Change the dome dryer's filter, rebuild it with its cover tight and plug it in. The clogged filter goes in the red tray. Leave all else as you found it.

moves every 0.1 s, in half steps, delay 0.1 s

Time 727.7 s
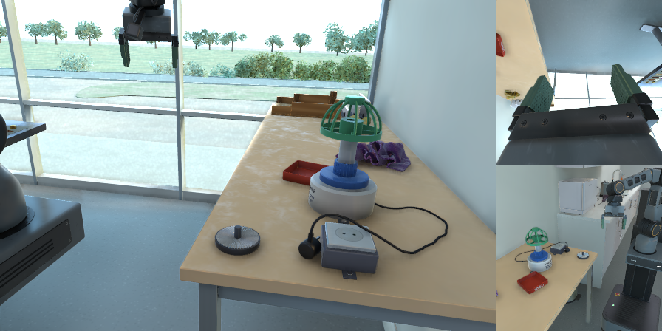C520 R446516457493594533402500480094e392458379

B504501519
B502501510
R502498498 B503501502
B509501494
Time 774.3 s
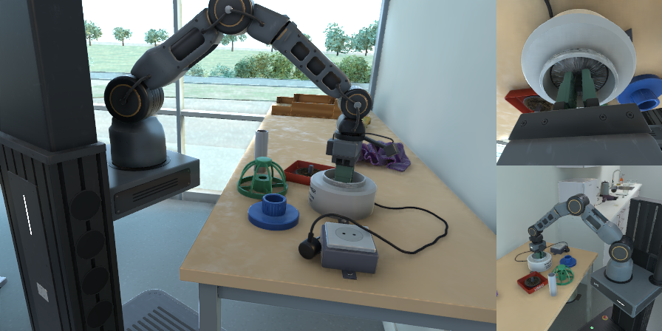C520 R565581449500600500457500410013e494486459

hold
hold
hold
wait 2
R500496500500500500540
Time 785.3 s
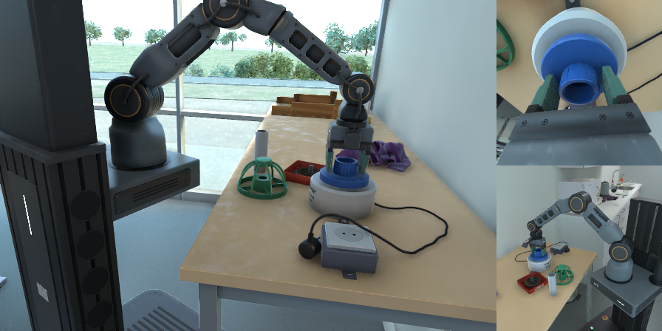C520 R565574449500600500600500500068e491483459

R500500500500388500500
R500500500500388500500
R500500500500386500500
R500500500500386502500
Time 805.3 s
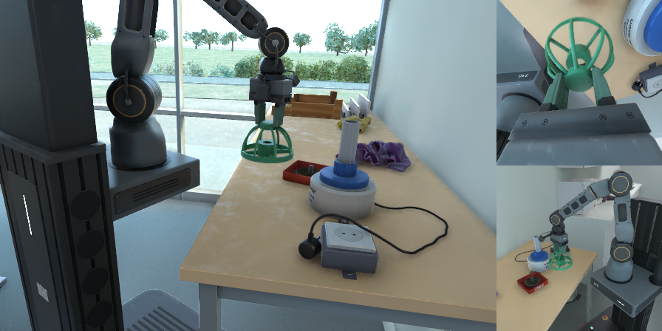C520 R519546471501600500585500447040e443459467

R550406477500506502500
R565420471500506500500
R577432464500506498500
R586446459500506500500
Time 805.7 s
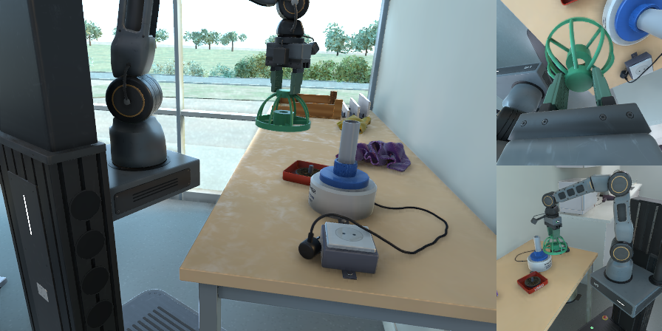C520 R531527465500600501582500443040e450460466

R592456456500508500500
R596464456500508500500
R596468456498506498500
R592482458498506498500
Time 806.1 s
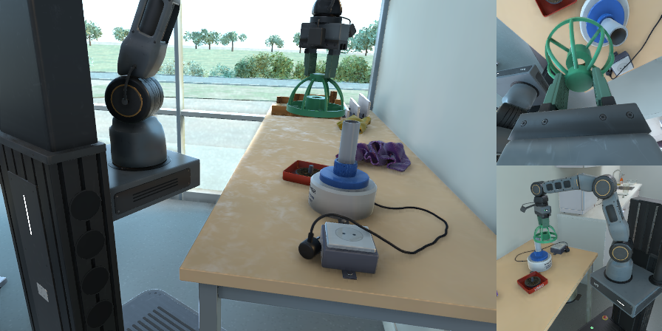C520 R550517456499600501579501439040e469466463

R581500463500506498500
R554516476
R525522487500502498500
R506514497
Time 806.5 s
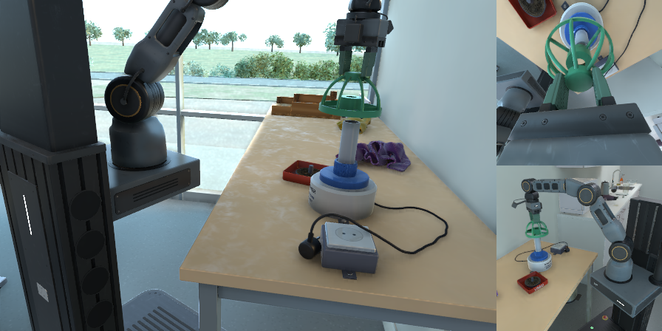C520 R564517450499600501577501437040e480473461

hold
hold
hold
hold
R502508502
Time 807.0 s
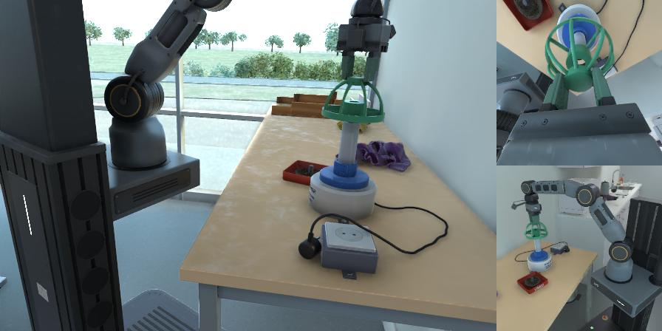C520 R565519449500600500577500436040e481474460

R502516502
R502520502
R500520502
R500524500
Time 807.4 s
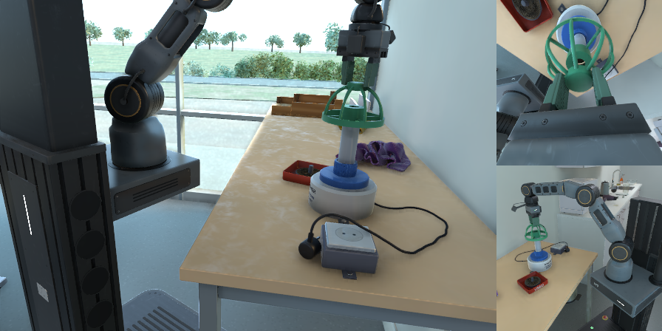C520 R565523450500600500577500436040e481474461

R498528500
R500534500
R502538500
R502536500
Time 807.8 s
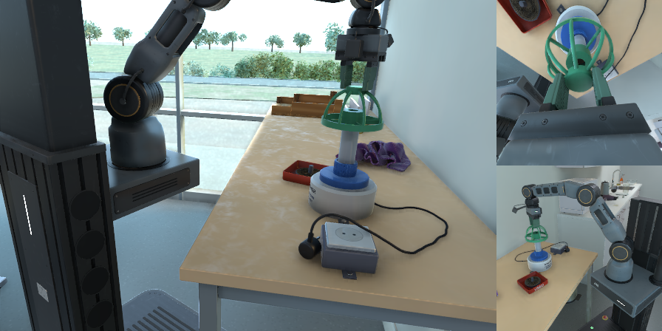C520 R565525450501600500577499436040e481474461

hold
R502530500
hold
R502530500
R502536500
R502544500
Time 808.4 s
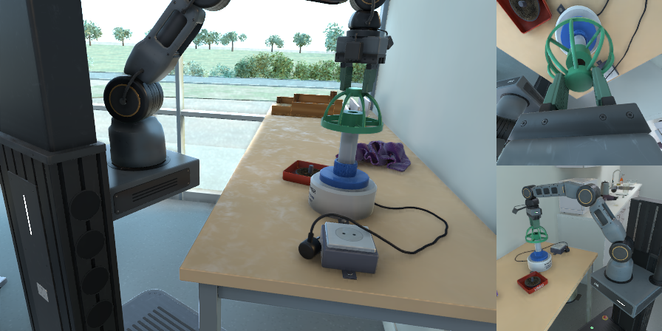C520 R565526450501600500577499436040e481474461

R502552500
R502556500
R502554500
R502548500
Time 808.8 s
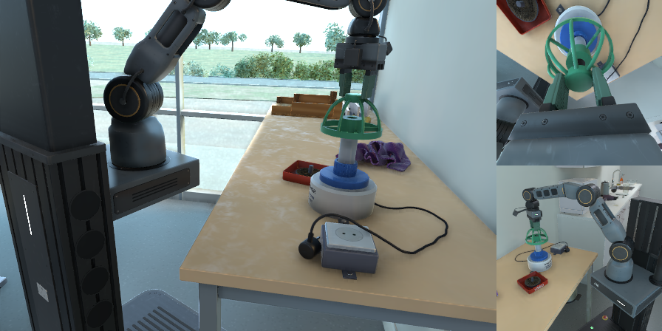C520 R565530450501600500577499436040e481474461

R502546500
hold
hold
R502534500
R502522500
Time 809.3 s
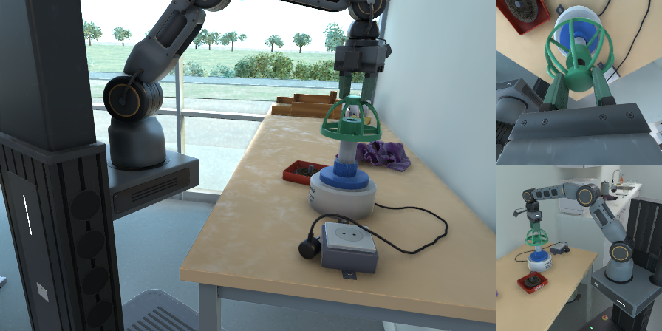C520 R565530450501600500577499436040e481474461

R502512500
R502502500
R500500500
R500500500
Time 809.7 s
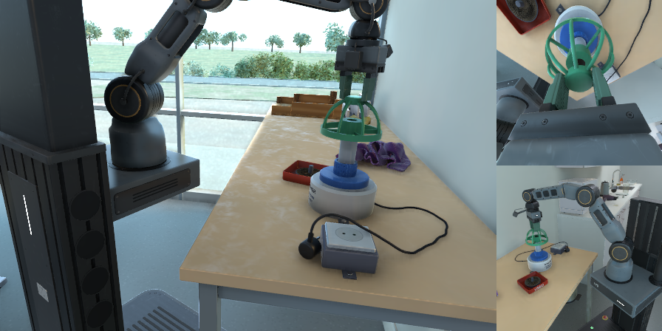C520 R565530450500600500577500436040e481474461

hold
hold
R500500500500500502514
hold
hold
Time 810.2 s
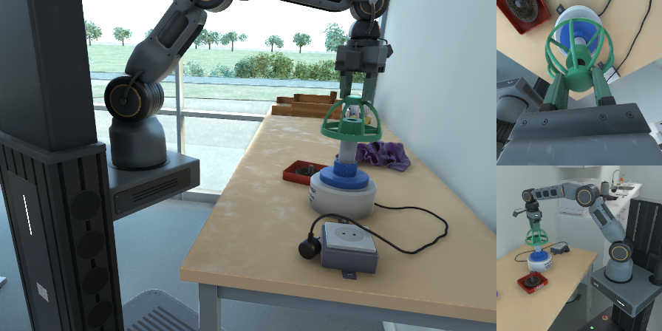C520 R565530450500600500577500436040e481474461

R498500500500500500500
hold
hold
R500494500
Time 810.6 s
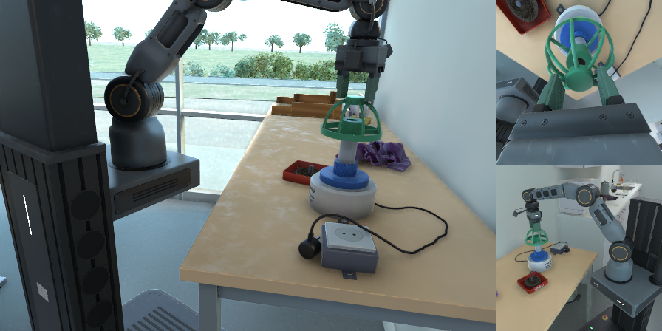C520 R565530450500600500577500436054e481474461

R500484500
R495470490504500496469
R487462473509500491500
R475478452515500488500
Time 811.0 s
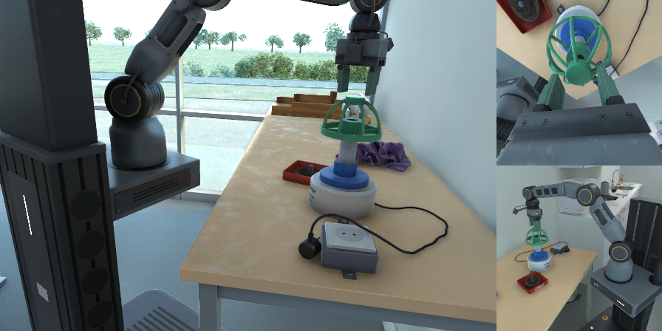C520 R564524447503600503577499436054e479472459

R465514437519500486500
R461544430519500486500
R459558430519500486500
R461562432518500484500
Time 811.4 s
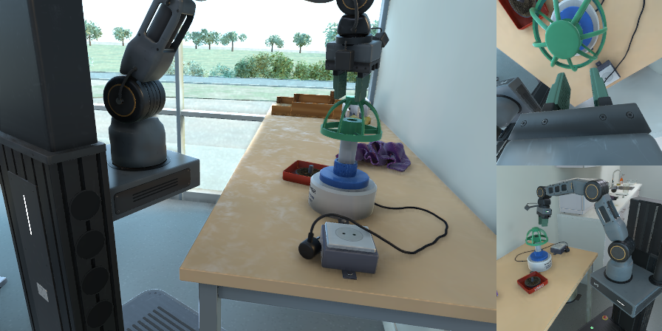C520 R556531434513598517577500436026e471469453

R461564432518500484500
R461564432518500484500
R463566433519500486500
R463564433519500486500
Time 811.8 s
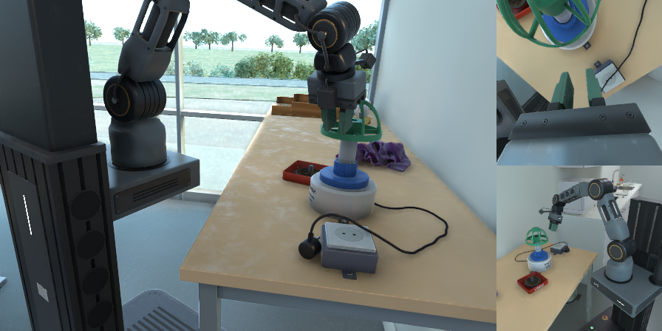C520 R548545419525592530577500436023e468469446

R463562433519500486500
R461562432518500484500
R461564432518500484500
R461564434516500484500
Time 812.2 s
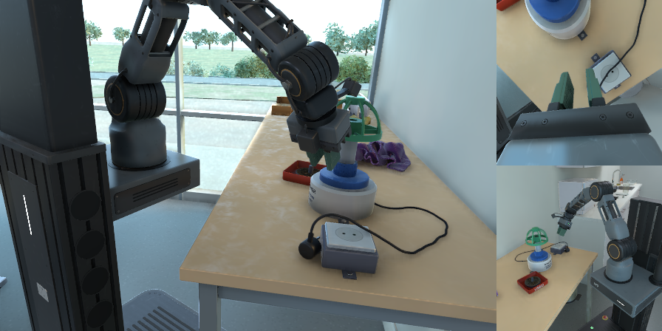C520 R541556407533585541577500436023e469473437

R463564433516500484500
R465562437517500486500
R468558443517500486500
R476548458513500489500
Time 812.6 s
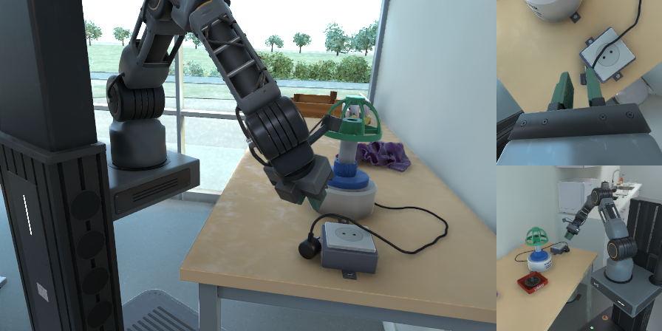C520 R533571391543573552577500436023e470485420

R487534475509500493500
R495520488
hold
R500502500
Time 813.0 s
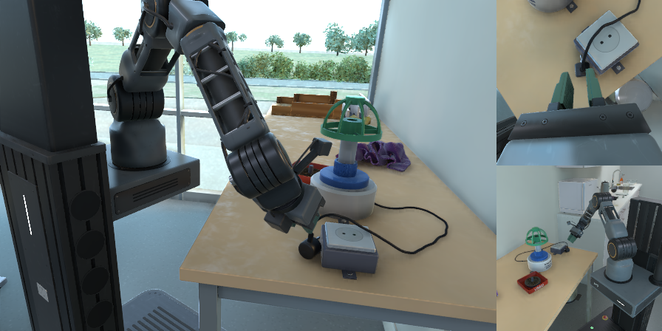C520 R531576388546570555577500436023e470490415

hold
hold
R507508507
R516518514500502500500
R523530524
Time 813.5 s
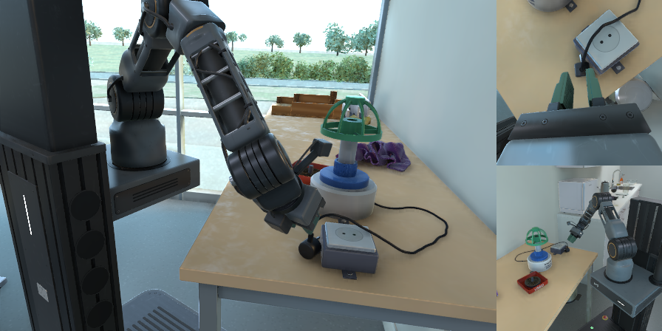C520 R532576388546570555577500436023e470490415

R525534528500500500483
R523530526
R516522518
R507512509
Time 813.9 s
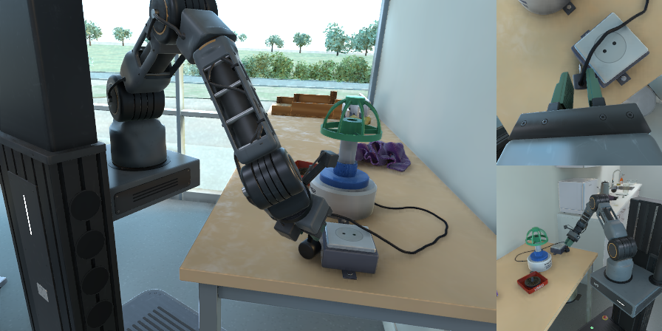C520 R537583394546570555577500436023e475493416

hold
hold
hold
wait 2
R494500503
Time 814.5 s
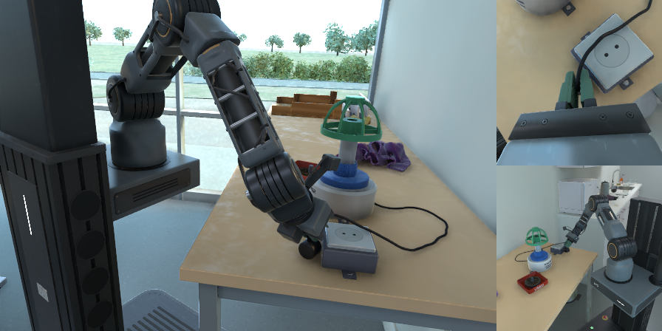C520 R537584395546570555577500436008e475493416

R488498503
R482498504
R480498502
R480500502
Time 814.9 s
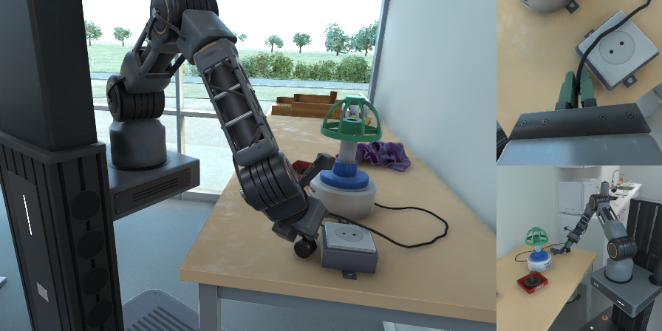C520 R534584395546570555577500436008e473491416

R484500502500500500540
R490502503500500500540
R496500500500500500540
R500500500500500500538
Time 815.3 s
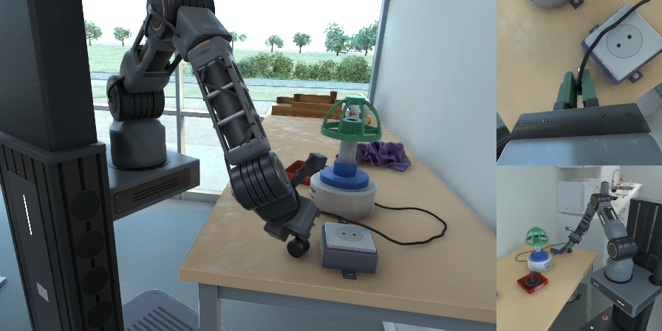C520 R532584396546570555577500436016e472490416

hold
hold
hold
hold
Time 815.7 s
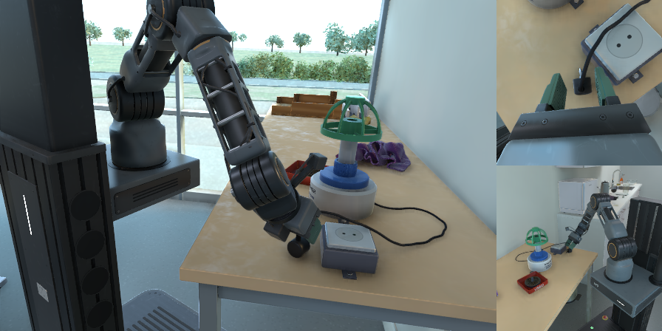C520 R532584396546570555577500436050e472490416

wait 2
R498508498
R496520496
R495532492
R493536491500500500460
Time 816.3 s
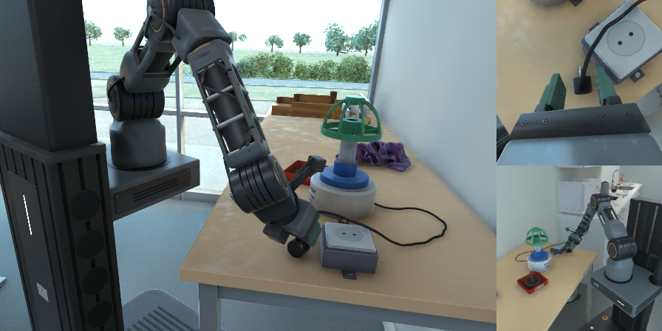C520 R531586395546570555577500436050e473492415

R493534493500498500460
R495526494500498500460
R498514498500500500500
R498504498500500500460
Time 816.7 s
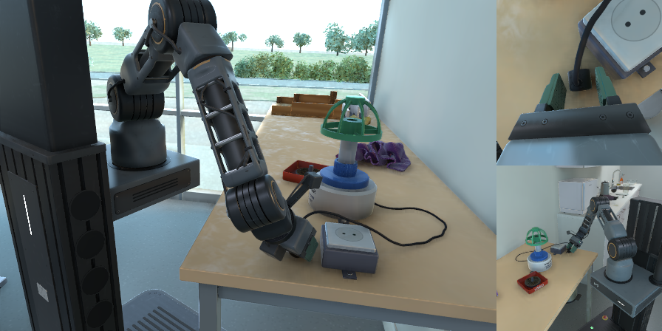C520 R530593394545570556577500437045e474496412

R498500500500500500463
hold
hold
hold
R500486500
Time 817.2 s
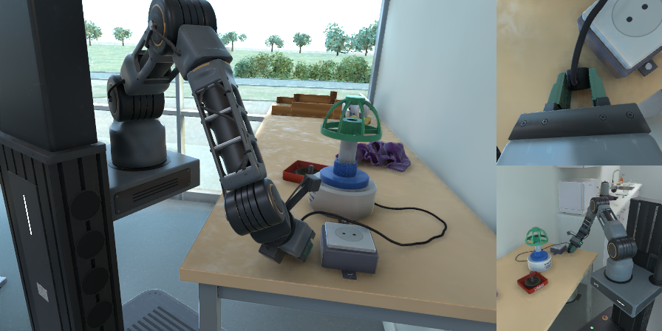C520 R530594393546570556577500436031e474497412

R500474500498500500500
R500468500492494497500
R500468500485486493500
R500472498479480492500
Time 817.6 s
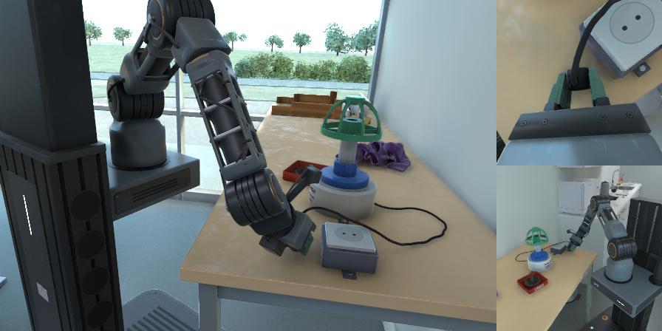C520 R530589393545571554578498437031e473494414

R500476498475476491500
R502476498473476489500
R502476498473476489500
R502478500473476491500
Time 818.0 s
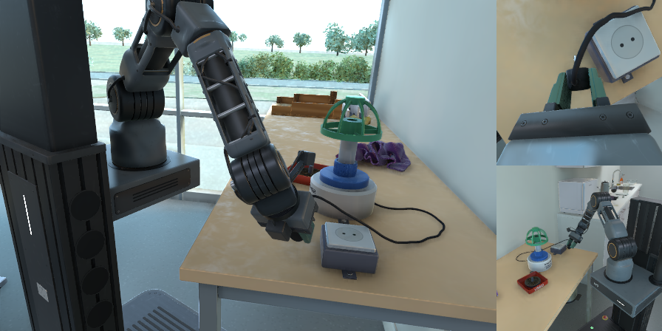C520 R530583393542577548587481455031e471487419

R502478498471474491500
R504476498471474491500
R504476498473476489500
R506478499473476489500
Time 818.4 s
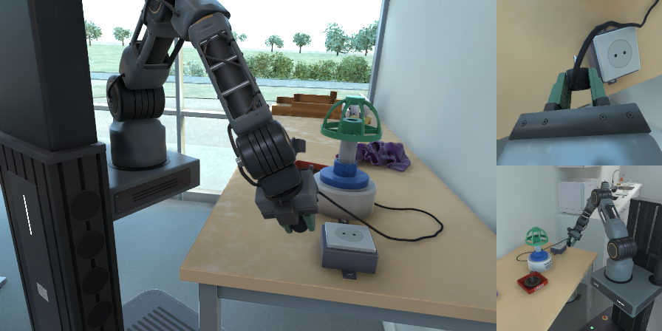C520 R531579393540583539591468474031e470483423

R508478499473476491500
R510478497473476491500
R508478497473476489500
R510478499473474489500
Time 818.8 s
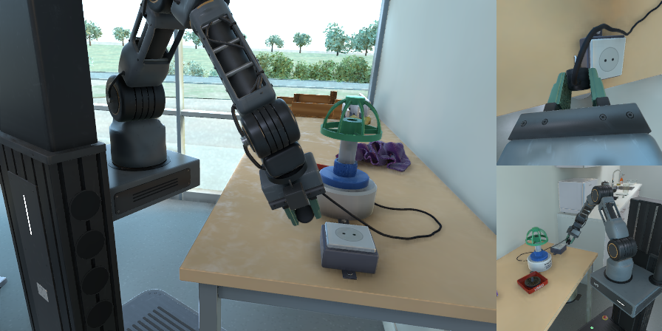C520 R532574392541587528591458501031e468477428

R512478501473474491500
R516480500473476491500
R516482500471476489500
R518482500471476489500
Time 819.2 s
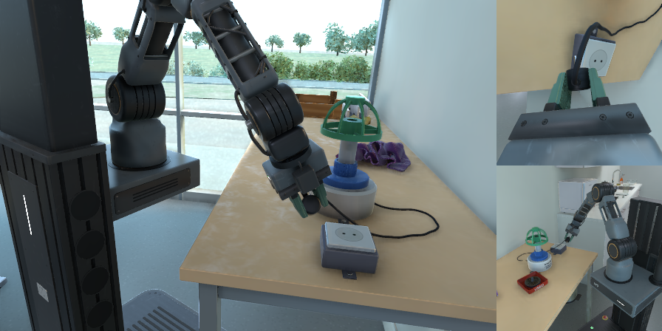C520 R535570392543588518585454526031e467474433

R520484500473476489500
R522486500473476491500
R522490500473476491500
R522490502473476489500
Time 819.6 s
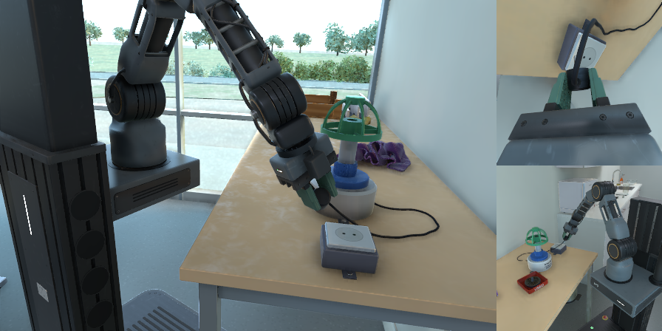C520 R539567392547588508574456550031e467472436

R524492501473474489500
R524494501473474489500
R526496501473476489500
R526498503473476491500
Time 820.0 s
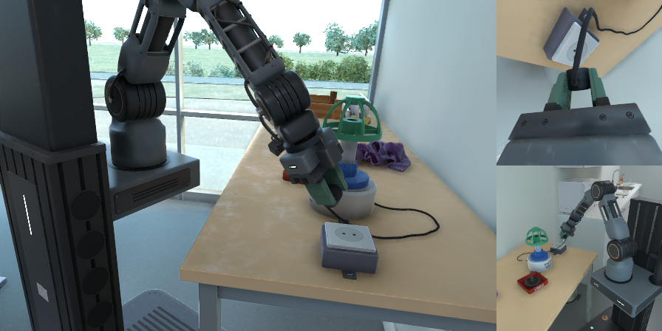C520 R545565392554584500559462571031e468472437

R524500503471476491500
R524504501471476489500
R522506502473476489500
R520510502473474491500
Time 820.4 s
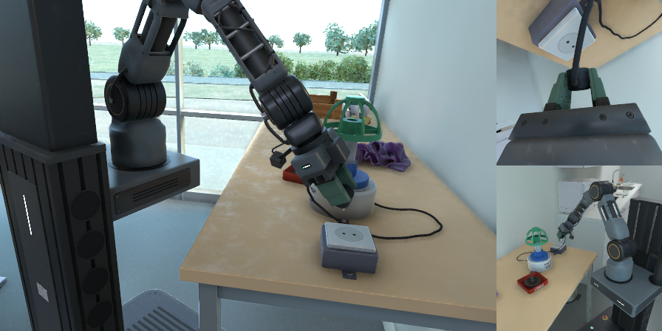C520 R550566393561579492543475587031e469473438

R518514502473474491500
R514518503473474489500
R510520501473476489500
R506516499477480492500
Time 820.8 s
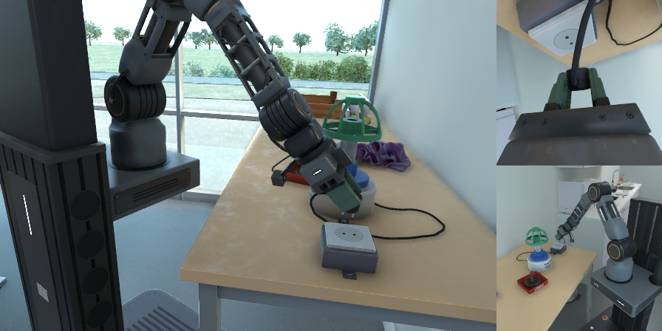C520 R554569393568572489525490596031e472475436

R502516500483486494500
R500518500490492497500
R500520500496496498500
R500514500
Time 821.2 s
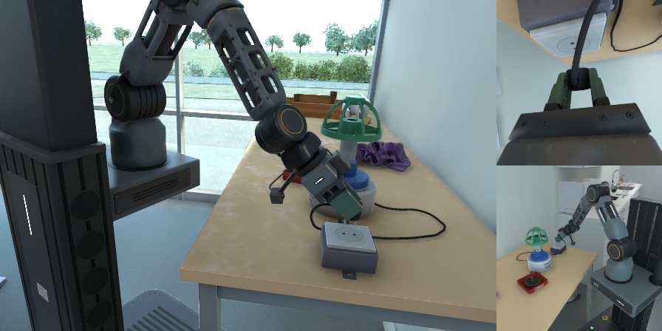C520 R554573393572569488517500599031e474477435

R500506500
hold
hold
R498506500500498500500
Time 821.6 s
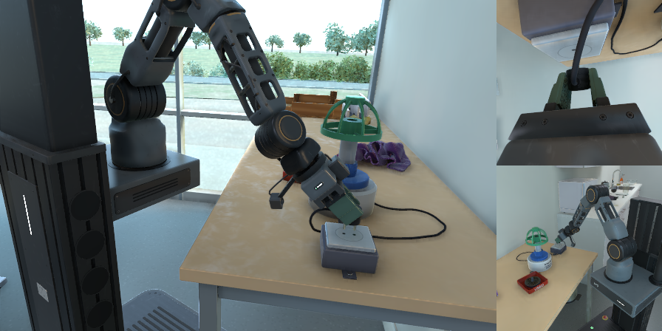C520 R554574393572569488516500599031e474477434

R498512500500496500500
R498516500
R500518500
R500516500
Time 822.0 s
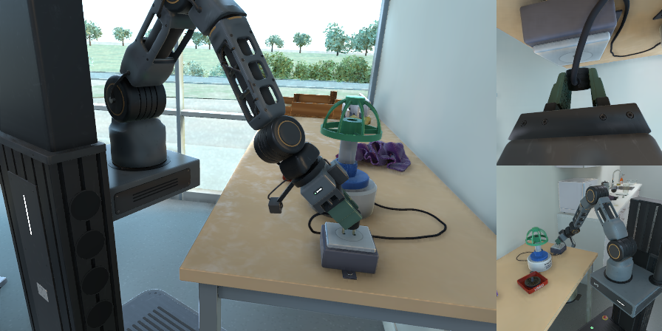C520 R554576393572568489514500599031e475478433

R500518502500500502500
R498512502
hold
hold
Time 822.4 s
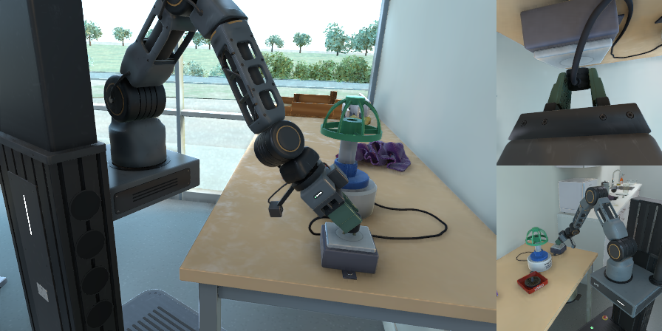C520 R554578393573568489514501599031e476479433

R500518502
R500524502500500504500
R502530500503500506500
R502532500
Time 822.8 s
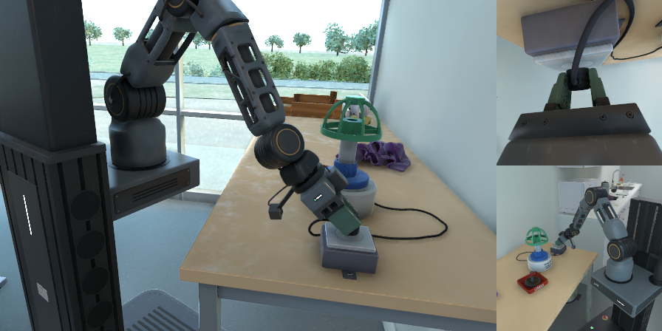C520 R554580393572568489514501599031e477480432

R502538500
R504542500501502506500
R504542500
hold
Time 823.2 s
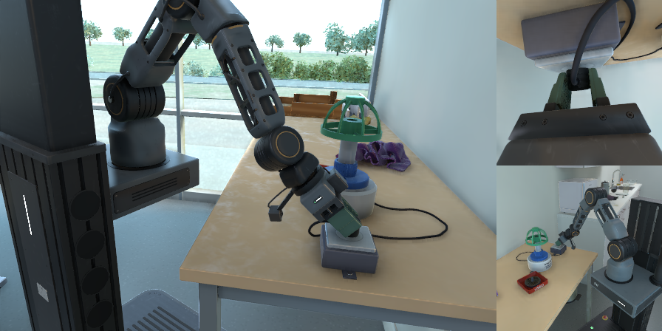C520 R554580393572568489514501599031e477481432

R504536500
hold
hold
R502524500
R500516500502500504500
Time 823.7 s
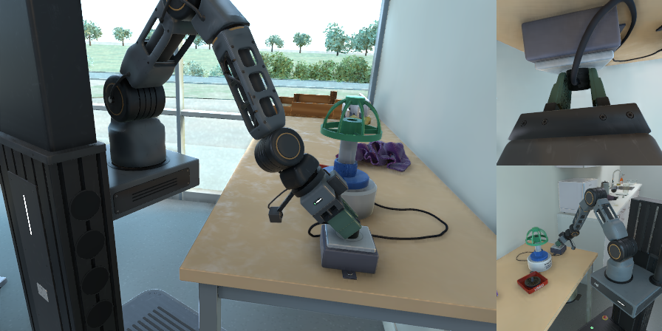C520 R554581393572568489514501599031e477481432

R498506500502500502500
R498496500
R498494500500502500500
hold
